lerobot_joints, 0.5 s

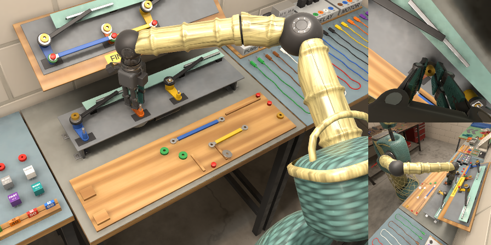R joints 117 25 60 83 -64 -77 26, 847 -81 117, 0 0 -100, 39 -92 0, 21. Torso joints 544. Camera -17 416 1120, 51 -42 -75, -61 -79 3
{"j1.pos": 116.7, "j2.pos": 25.0, "j3.pos": 60.2, "j4.pos": 83.3, "j5.pos": -63.7, "j6.pos": -76.8, "j7.pos": 26.0, "grip.pos": 19, "t1.pos": 543.8}

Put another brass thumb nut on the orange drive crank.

{"j1.pos": 118.4, "j2.pos": 24.1, "j3.pos": 57.4, "j4.pos": 83.3, "j5.pos": -61.2, "j6.pos": -75.1, "j7.pos": 45.4, "grip.pos": 0, "t1.pos": 543.2}
